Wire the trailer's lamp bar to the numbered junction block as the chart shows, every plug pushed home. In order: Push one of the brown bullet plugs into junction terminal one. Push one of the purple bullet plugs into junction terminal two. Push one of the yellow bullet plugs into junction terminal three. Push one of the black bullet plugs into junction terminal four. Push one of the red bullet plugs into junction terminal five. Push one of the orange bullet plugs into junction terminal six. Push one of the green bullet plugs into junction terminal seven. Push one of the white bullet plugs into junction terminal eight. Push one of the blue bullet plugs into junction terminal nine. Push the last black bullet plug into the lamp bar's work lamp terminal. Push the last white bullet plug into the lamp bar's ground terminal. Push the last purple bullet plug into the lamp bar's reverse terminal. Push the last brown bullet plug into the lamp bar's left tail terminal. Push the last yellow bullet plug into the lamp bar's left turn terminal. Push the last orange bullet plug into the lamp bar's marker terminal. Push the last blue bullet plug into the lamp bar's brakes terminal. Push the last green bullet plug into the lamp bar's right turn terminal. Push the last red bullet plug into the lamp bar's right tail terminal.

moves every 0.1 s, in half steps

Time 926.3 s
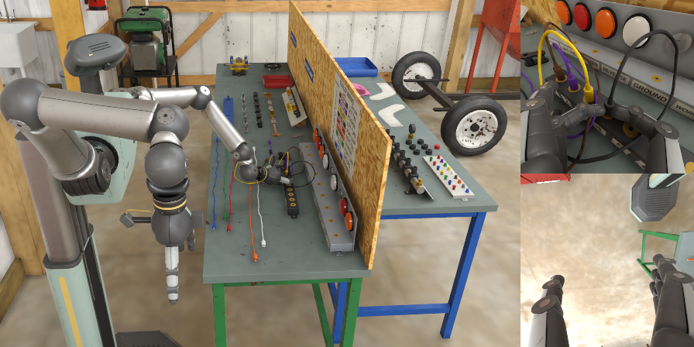C529 R458652432500600501494499600126t500425645i523574647m500574647r477574647e388578462 L530749689571543556562502421007t500515629i523422645m500490631r477422645e439660695

L496510501498500500500
L496512501t500475481
L496514501
L496516501
L496518501
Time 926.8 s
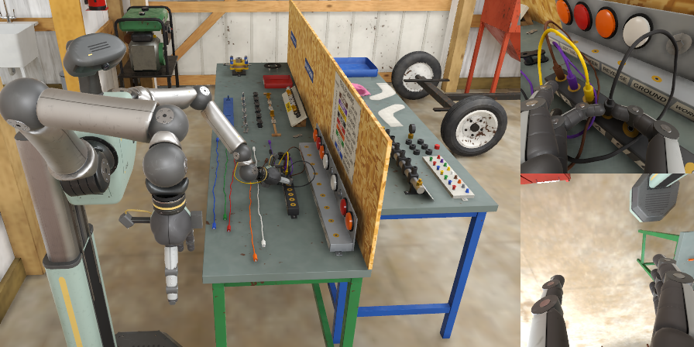C529 R458652431500600501494499600126t500425645i523574647m500574647r477574647e388578462 L530749689571542556562500422007t500515630i523422645m500490631r477422645e440661695

hold
hold
L496520501
L496522501
L496524501
hold
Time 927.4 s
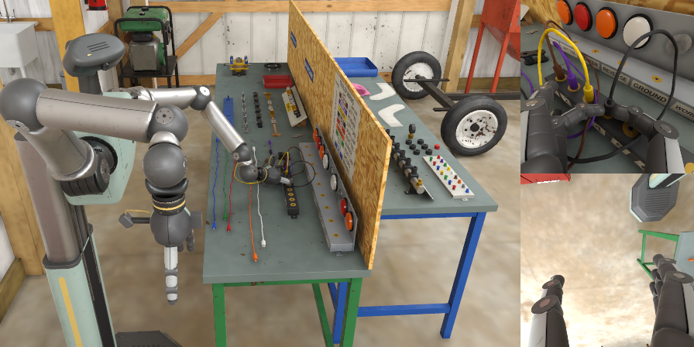C529 R458652431500600501494499600126t500425645i523574647m500574647r477574647e388578462 L530750689571542556562500422007t500515629i523422645m500489631r477422645e440661695

L496526501
L496528501
hold
hold
hold
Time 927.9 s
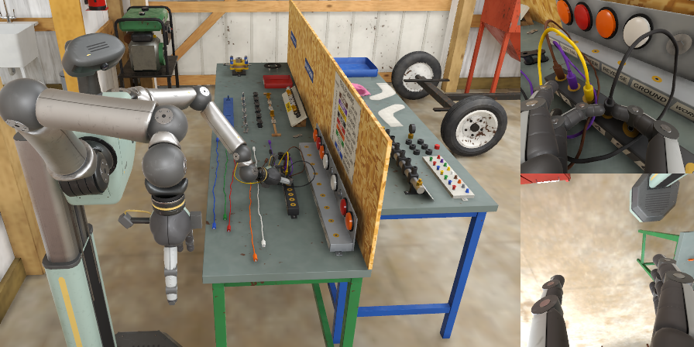C529 R457652431500600501494499600126t500425645i523574647m500574647r477574647e388578462 L530750689571542557562500422007t500514629i523422645m500489631r477422645e440661695

hold
Lm500535468
L496520501t500479484i500497499m500532473r500497499
L496514501t500490492i500487493m500517488r500487493
L496508501t500503499i500483490m500497498r500486492
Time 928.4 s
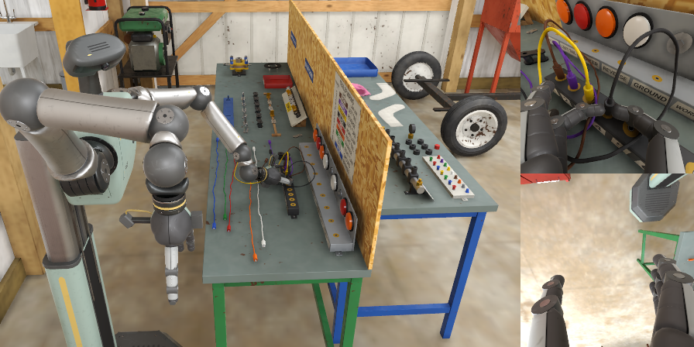C529 R458652432500600501494499600126t500425645i523574647m500574647r477574647e388578462 L530750689571543556562501422007t500515629i523415642m500490631r477415642e440661695

L496502499t500508501i500482489m500490500r500481487
L498498499t500509501i500486490m500488500
Lt500507500i500491493m500488501r500490492
Lt500503499m500491501
Li500496497m500494501
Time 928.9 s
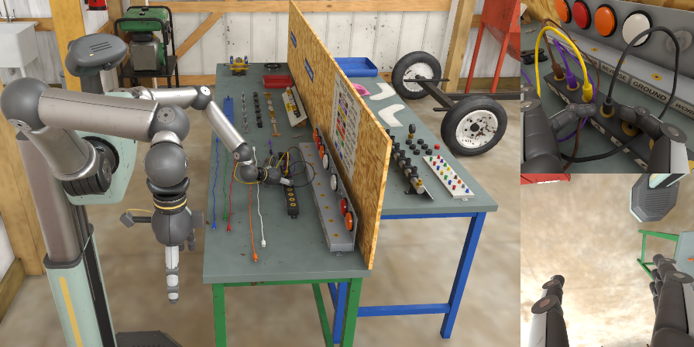C529 R458652432500600501494499600126t500425645i523574647m500574647r477574647e388578462 L530750689571543556562501421028t500523629i523399631m500477630r477399630e439661695

Li500497497
Li500499498m500499501
Lm500501501
Lm500502501
Li500499500m500502500
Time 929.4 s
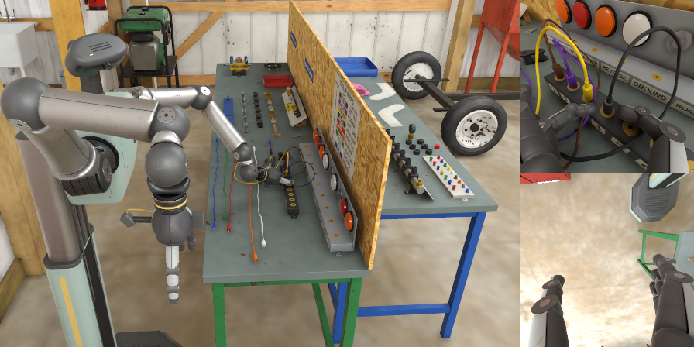C529 R458652432500600501494499600126t500425645i523574647m500574647r477574647e388578462 L530750689571543556562501421029t500523628i523398629m500477631r477398630e439661695

Li500501501m500502500
L496498501i500500501m500502500
L488478493m500502500
L475452483m500502500
L458436471498500500500
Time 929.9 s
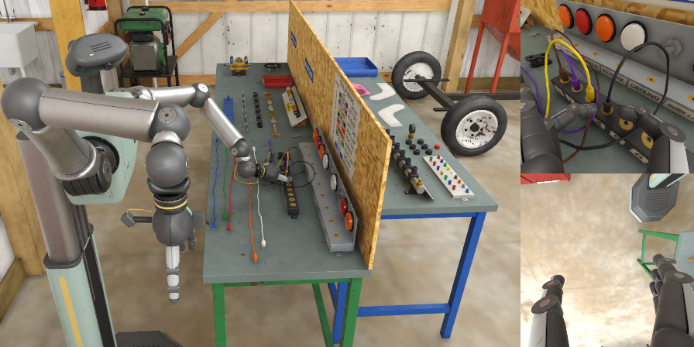C529 R458652432500600501494499600126t500425645i523574647m500574647r477574647e388578462 L527743686571544556562501421026t500523629i523397629m500479631r477398629e437659698

L446432461494500499500
L458434471481500498500
L478436485470500497500
L491444498466500494500
L496446501463502490500
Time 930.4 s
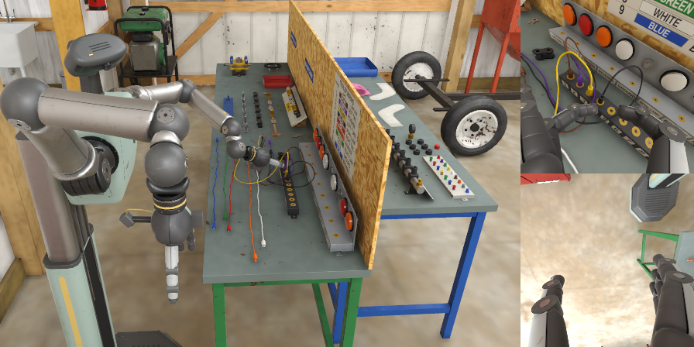C529 R458652432500600501494499600126t500425645i523574647m500574647r477574647e388578462 L519727680572553544561481423025t500523629i523397629m500480631r477398629e423658708

L496450499464502488500
L493452496464504486500
L485458487464506488500
L481458480465506490500
L476470467464506494500
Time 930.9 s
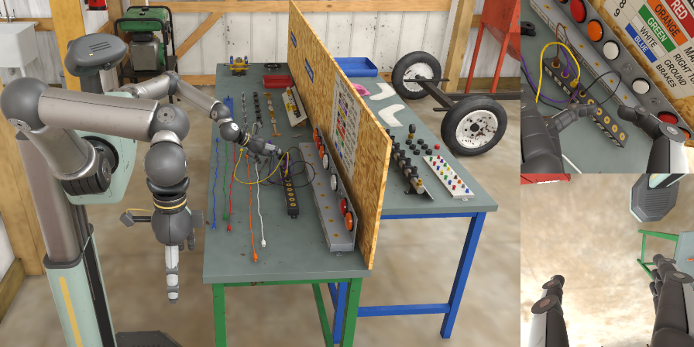C529 R458652432500600501494499600126t500425645i523574647m500574647r477574647e388578462 L516715676579557523555450433025t500523629i523397629m500480631r477398629e407653716

L469484456464508502500
L466492451463508509500
L466496451464508513500
L466498451466508514500
L466498452467506516500
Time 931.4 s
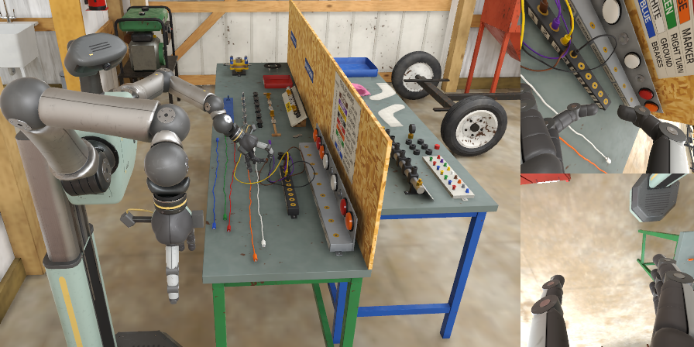C529 R458652432500600501494499600126t500425645i523574647m500574647r477574647e388578462 L507714662574567496557435450025t500523629i523397629m500480631r477398629e401651718

L466498451467504518500
L467498454470504521500
L469498454471504523500
L468498452471504525500
L469498454474502529500
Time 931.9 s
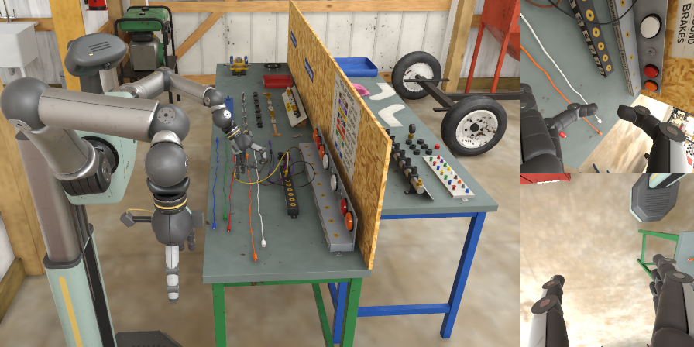C529 R458652432500600501494499600126t500425645i523574647m500574647r477574647e388578462 L499714649558577474570436467025t500523629i523397629m500480631r477398629e401649718

L471496454474502531500
L471498455477502532500
L471502455481500533500
L477508462485498532500
L480518468487496534500
